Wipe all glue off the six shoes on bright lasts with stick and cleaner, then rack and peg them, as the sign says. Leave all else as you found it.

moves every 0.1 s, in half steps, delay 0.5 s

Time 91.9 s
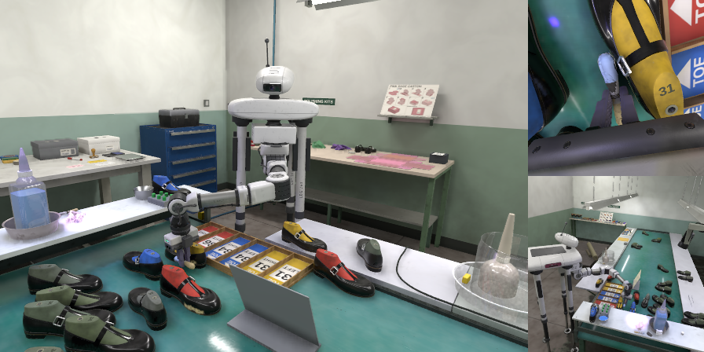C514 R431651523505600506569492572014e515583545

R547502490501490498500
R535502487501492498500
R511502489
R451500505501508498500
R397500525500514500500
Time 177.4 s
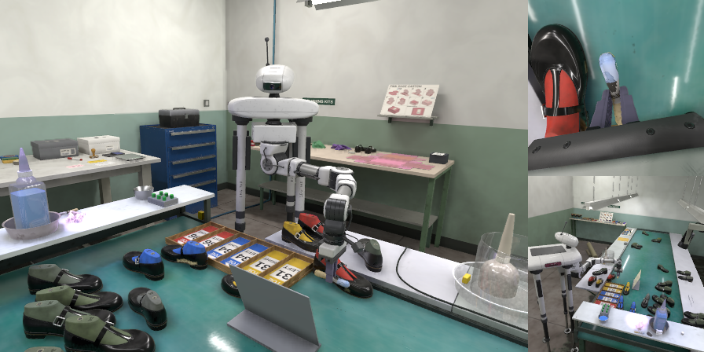C514 R556643485499600499448499415014e580582573

R476500542500498500500
R460498555
R455498564
R458496561
R468498539
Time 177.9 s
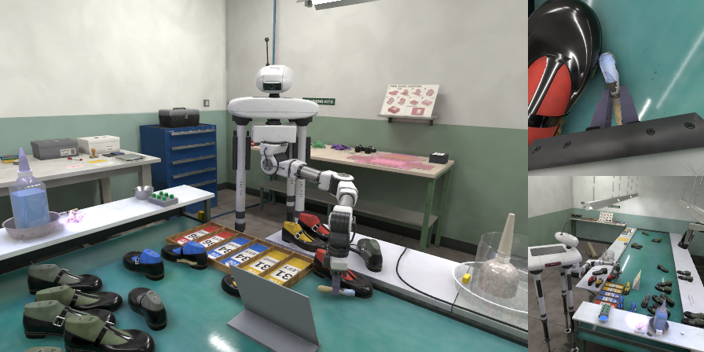C514 R559653485499600495488495401014e581588576

R482500508
R510504461
R540506427
R561504429
R563502453
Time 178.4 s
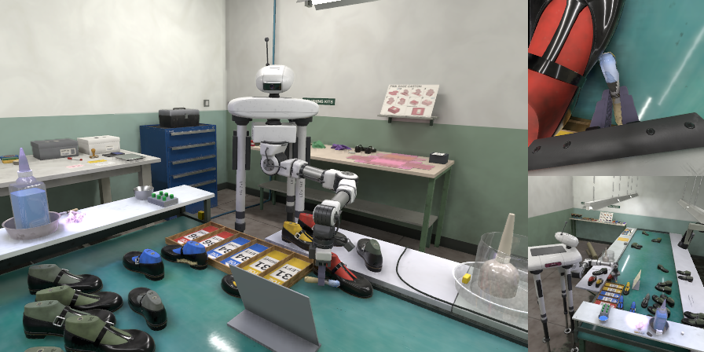C514 R549652498499600494487494401014e587589583

R537498486
R503498514
R473498537
R461500554
R455498564
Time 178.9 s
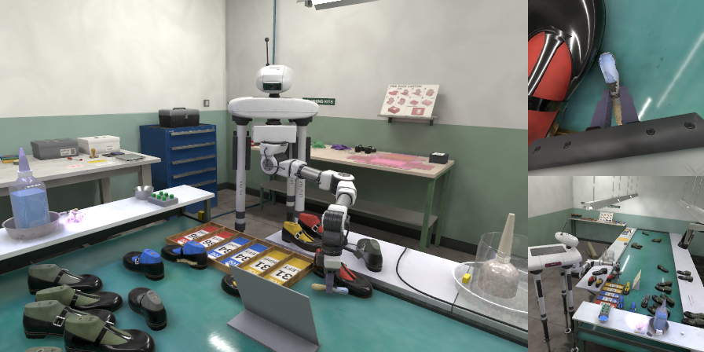C514 R557653487499600496489496401014e582588577

R458498561
R468498539
R479498511504498500500
R495486485504518500500
R509470469503540499500
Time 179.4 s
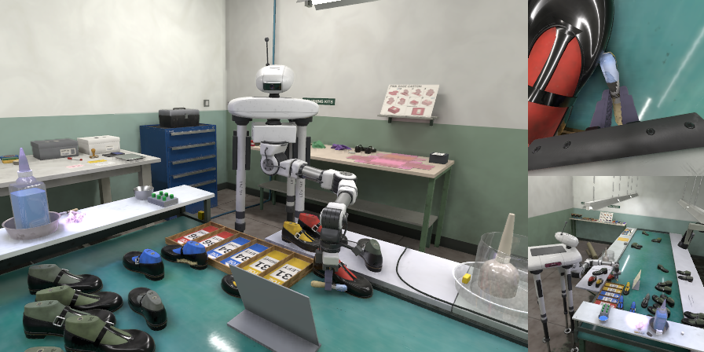C514 R554652492499600494487494401014e585588580

R523454455503560499500
R527450450505568498500
R523456455503560497500
R516468468501544496500
R508482484501524498500
